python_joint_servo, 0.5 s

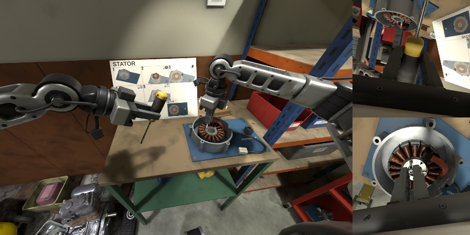R joints 83 53 -78 104 -92 98 -166, 440 -239 101, 0 0 -100, 60 -80 0, 8. L joints 90 44 -86 118 -86 37 -3, 421 -24 194, 21 -81 -55, 97 25 0, 30. Torso joints 377. Base. Head -14 40. Camera 122 -21 419, 74 -19 -65, -25 -97 0
right.servo_j([1.454, 0.919, -1.354, 1.816, -1.610, 1.713, -2.894])
right.gripper.move(0.008)
left.servo_j([1.564, 0.768, -1.498, 2.056, -1.501, 0.644, -0.055])
left.gripper.move(0.030)
torso.move(0.377)
base.move(0.000, 0.000, 0.000)
head.move(-0.250, 0.701)

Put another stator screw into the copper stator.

right.servo_j([1.437, 0.928, -1.360, 1.823, -1.623, 1.696, -2.896])
right.gripper.move(0.000)
left.gripper.move(0.020)
